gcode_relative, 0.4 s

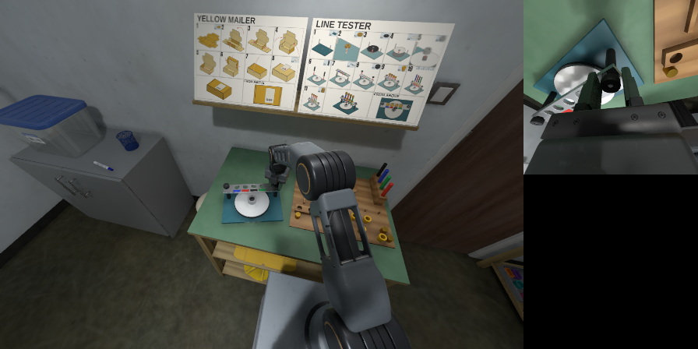R 553 238 110, 1 0 -100, -17 -99 0, 34. Base. Camera 16 184 774, 65 15 -74, 22 -98 0

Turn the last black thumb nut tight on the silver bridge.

G91 G1 X0.2 Y0.0 Z0.1 A-0.4 B0.3 C48.8 S34.0
M100 (base) 0.1 0.0 0.0
